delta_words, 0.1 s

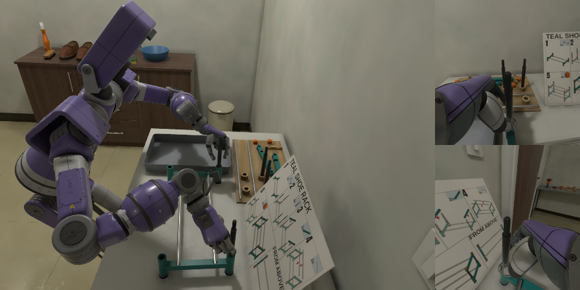R 69 697 541, 50 86 11, 25 -2 -97, 18, tips 15 24 124, 15 70 125, 7 43 73, -10 40 66. L 38 697 961, 15 86 -49, -97 2 -25, 18, tips 15 -24 124, 15 -70 125, 6 -43 73, -10 -40 66. Base. Camera 830, 2 56 83, 100 -4 0

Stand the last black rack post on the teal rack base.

R left 5 up 10 near 1 open 1t500500500i500500500m500500500r500500499 L left 1 up 5 away 2 close 1t500500500i500501500m500500500r500500500 B500500500
